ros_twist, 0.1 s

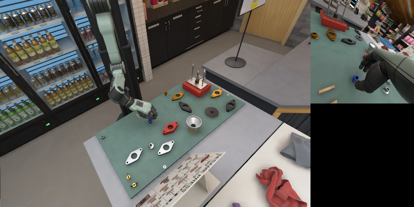R 522 107 918, 0 11 -99, 42 90 10, 42, tips 20 26 149, 31 87 150, 8 87 150, -14 49 79. Base. Camera 1157 56 1685, -68 12 -72, 27 96 -10

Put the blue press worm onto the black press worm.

twist: {linear: {x: 0.001, y: 0.000, z: -0.118}, angular: {x: 0.00, y: 0.01, z: -0.06}}
gripper: {position: 0.042}
thumb: {thumb_x: 0.000, thumb_y: 0.000, thumb_z: 0.000}
index: {index_x: 0.000, index_y: 0.000, index_z: 0.000}
middle: {middle_x: 0.000, middle_y: 0.000, middle_z: 0.000}
ring: {ring_x: 0.000, ring_y: 0.000, ring_z: 0.000}
cmd_vel: {linear: {x: 0.000, y: 0.000}, angular: {z: 0.00}}
